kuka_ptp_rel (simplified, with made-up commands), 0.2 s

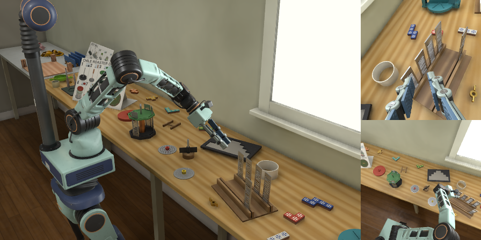R joints 77 44 70 120 74 -61 113, 502 -331 1072, 35 -62 -71, -87 -49 0, 28. Torso joints 428. Base. Camera -462 -1333 1809, 54 73 -42, 80 -60 -2

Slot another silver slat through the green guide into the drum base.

PTP_REL {A1 -0.97, A2 1.61, A3 -2.99, A4 -5.13, A5 2.40, A6 -2.94, A7 0.82}
SET_torso({t1 1.1})
